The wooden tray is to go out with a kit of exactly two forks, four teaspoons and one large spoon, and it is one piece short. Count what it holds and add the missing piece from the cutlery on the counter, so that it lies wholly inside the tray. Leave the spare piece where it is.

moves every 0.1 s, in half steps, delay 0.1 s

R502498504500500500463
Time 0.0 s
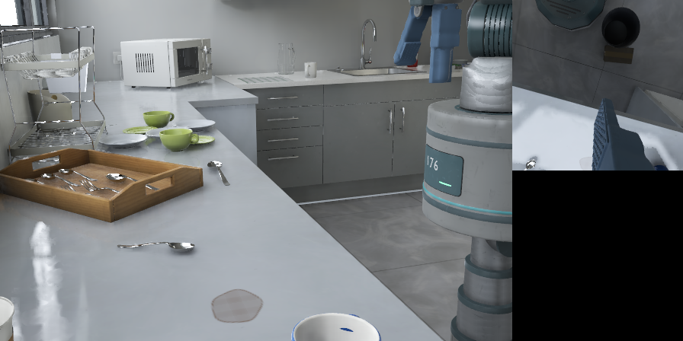C515 R565523457500600500526500403090e612413527

R486504503
R459514504498502501500
R427526503496508502500
R404534504496512505500
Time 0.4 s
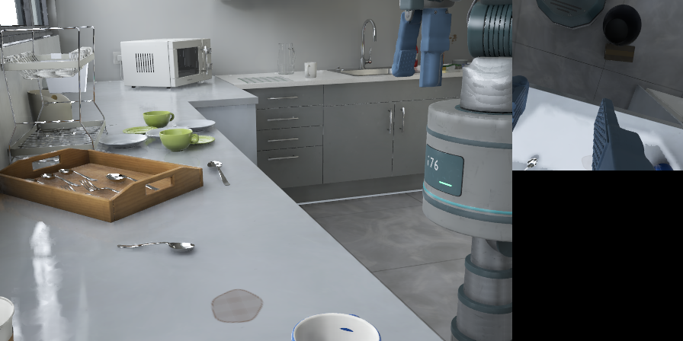C515 R560526458500600500525500403055e610413526

R393538504494514506500
R391538505495514507500
R391538505495514507500
R388540504493514508500
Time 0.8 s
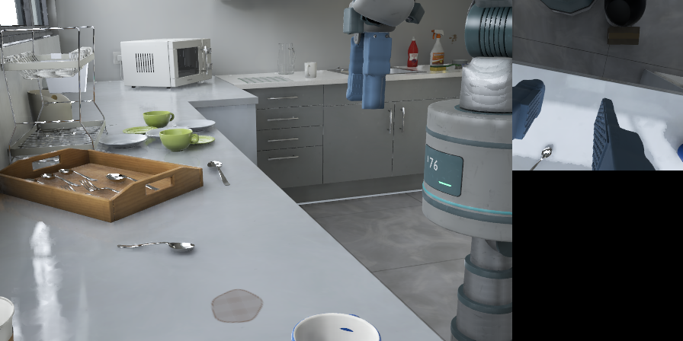C515 R538534458497600497516498401053e598419521

R388540504493514508500
R388540504493514508500
R388538504495514507500
R388540504496516509500
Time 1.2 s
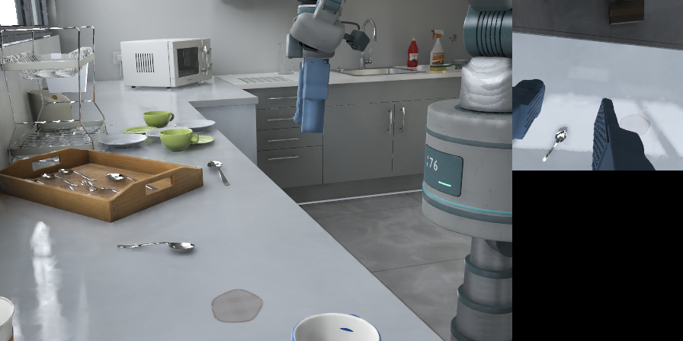C515 R515543459492599493507494400053e585428517

R391542505496516509500
R391544505494514510500
R391546505494514510500
R393552504496514509500
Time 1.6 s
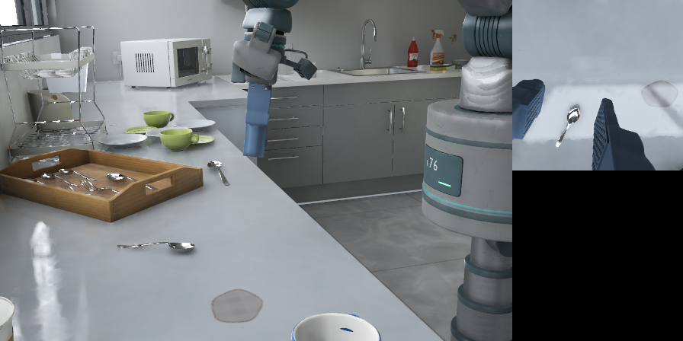C515 R493552460487599492497491400053e571439514

R397556503496514509500
R402562503496514509500
R409568504496514509500
R421576502496512509500
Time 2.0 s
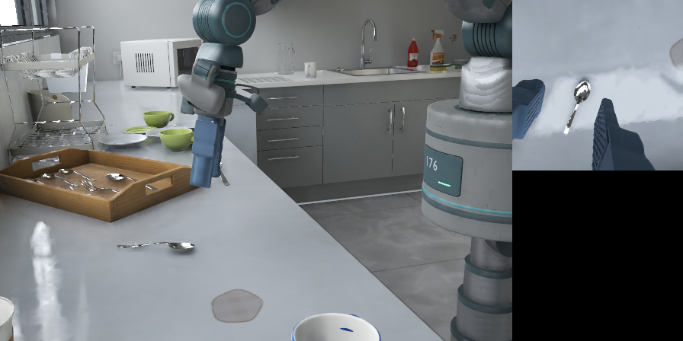C515 R472564460481598491487489401053e558456512

R442574502498508508500
R467564502498506505500
R488540502497502504500
R498516501
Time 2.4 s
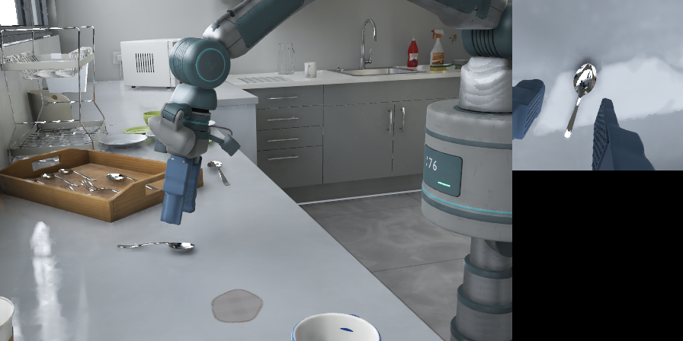C515 R461579460478597491482487402053e550472510

hold
R501498502
R502498504500500500486
R504510503
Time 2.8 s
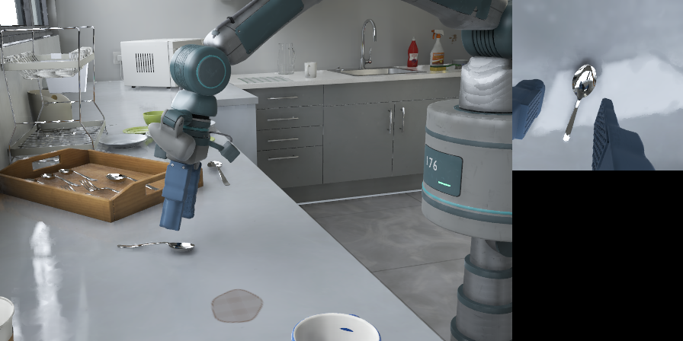C515 R461580460477597490483486402053e550474510

R507528501
R508542498500502500500
R504542500
R503532501
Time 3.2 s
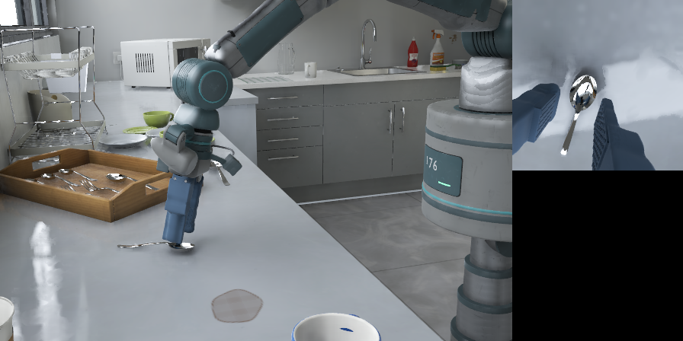C515 R462587460477597491482486403039e549477509

R504526503
R501514502
hold
hold
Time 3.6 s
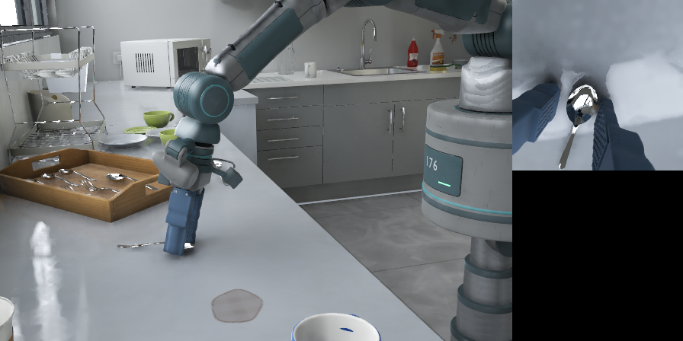C515 R462591460477597491482487403039e548480508

R501504502500500500461
hold
hold
hold
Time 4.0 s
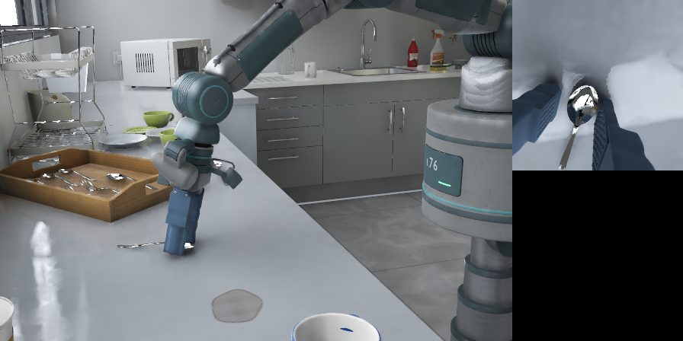C515 R462591460477597492481488403030e548481508

R504502503498500501500
R504496503
R504486503
R503468501
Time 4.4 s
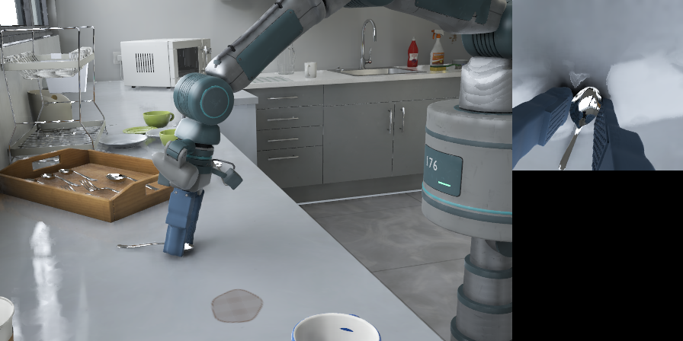C515 R462591460477597491482487403027e548481508

R503450501
R502442504
R502444504
R502460504
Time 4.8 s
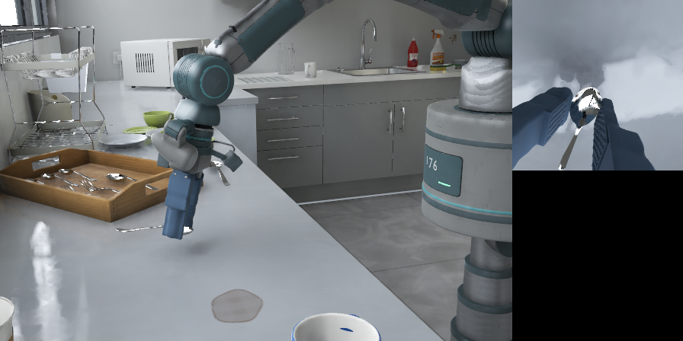C515 R462582460477597491482486403027e550475509

R502480504
hold
R501496502
hold
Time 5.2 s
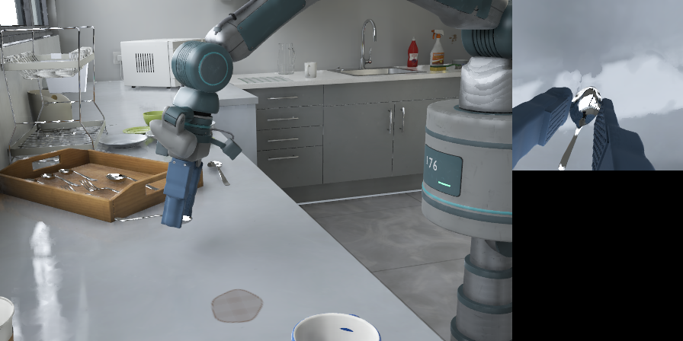C515 R462579460477597491482487403027e550473510

R499486514
R491468534500502500500
R482454562500506500500
R473454585500510500500
R467466602500512500500
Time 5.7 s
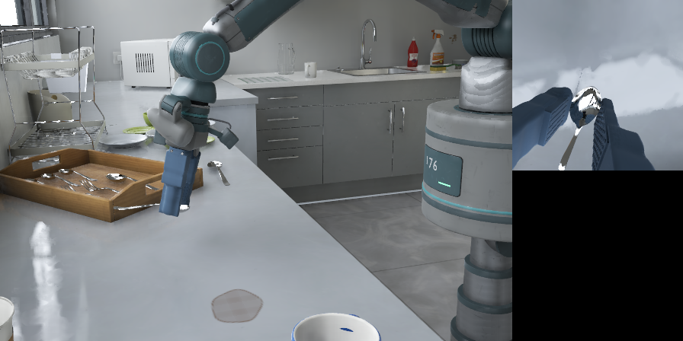C515 R460574466477597491480487403027e550468513

R463478609500514500500
R464490610500516500500
R464494610500516500500
R465496612500516500500
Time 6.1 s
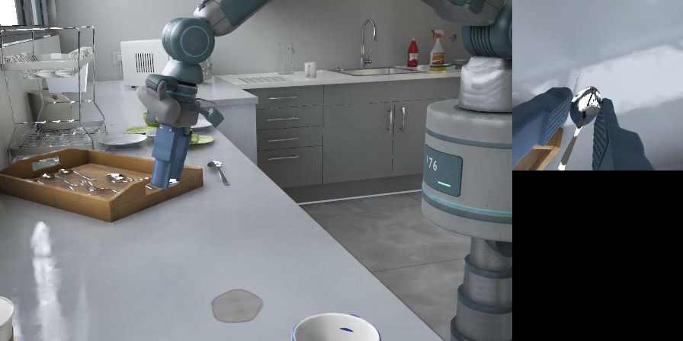C515 R453570487476597493471486405027e547463524

R464498613501514502500
R463498611503514501500
R464498610503516501500
R464496610500516500500
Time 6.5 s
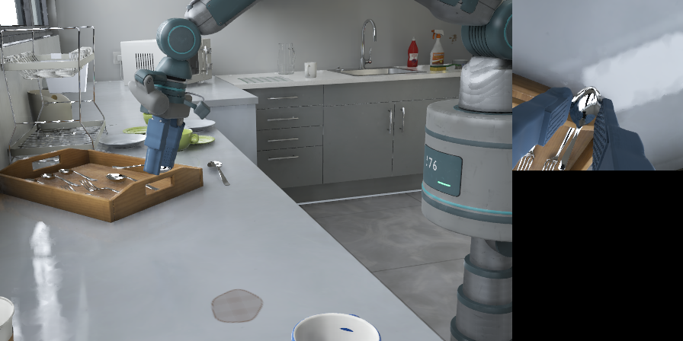C515 R445570510475597496461486409027e544463535

R464496610501516502500
R463496609501514502500
R465500608501514502500
R465506608500514500500
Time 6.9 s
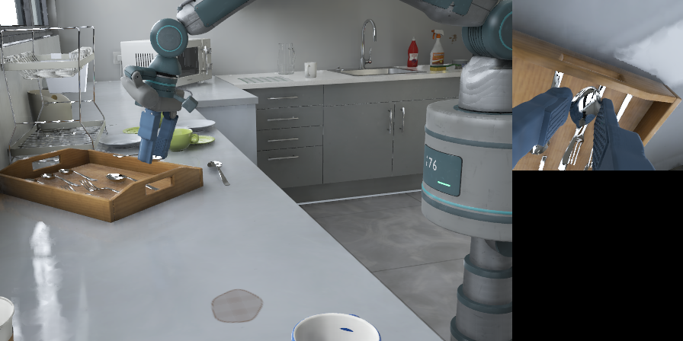C515 R437570532475597499451486414027e540467545

R468518604500516500500
R473536588501512502500
R480554563501508502500
R489562538
